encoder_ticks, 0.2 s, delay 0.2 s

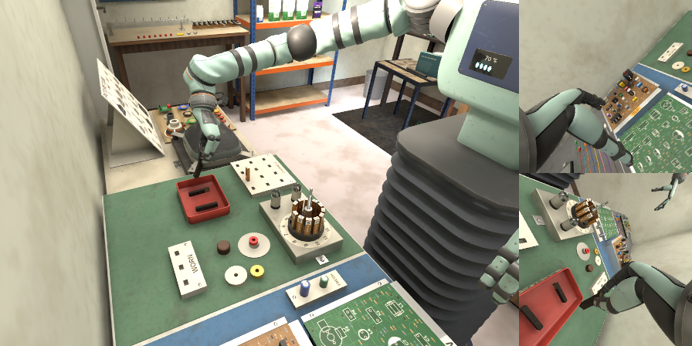R joints 46 53 -40 61 130 -76 -83, 565 -315 148, 38 6 -92, -9 100 3, 0, tips 12 30 105, 14 47 105, 6 37 58. L joints 54 83 -43 139 88 -95 100, 397 243 317, 0 0 -100, -100 0 0, 81, tips 13 10 103, 18 -89 104, 3 -90 105. Torso joints 328. Base. Camera 715 300 562, -36 -72 -59, -90 43 2
2576,2655,1592,2746,3529,1183,1099,0,12,30,105,14,47,105,6,37,58,2664,2994,1554,3634,3051,971,3189,81,13,10,103,18,-89,104,3,-90,105,328,0,0,2048

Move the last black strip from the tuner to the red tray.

2548,2597,1611,2657,3466,1266,1014,1,13,36,103,14,42,104,6,37,58,2664,2994,1553,3635,3051,970,3190,81,13,10,103,18,-89,104,3,-90,105,328,0,0,2048
